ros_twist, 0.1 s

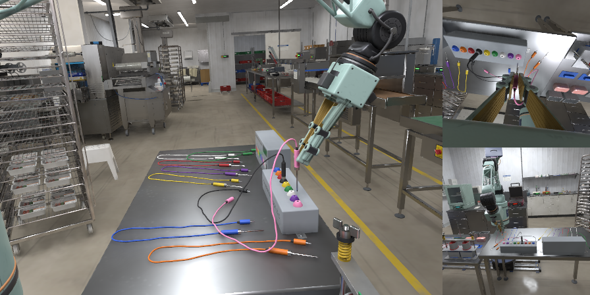R 252 -805 219, 4 49 -87, -100 2 -3, 12. Base. Camera -520 -578 473, 96 -1 -27, -3 -100 -6

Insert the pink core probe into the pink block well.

twist: {linear: {x: -0.002, y: -0.008, z: -0.059}, angular: {x: 0.00, y: 0.00, z: 0.00}}
gripper: {position: 0.000}
cmd_vel: {linear: {x: 0.000, y: 0.000}, angular: {z: 0.00}}
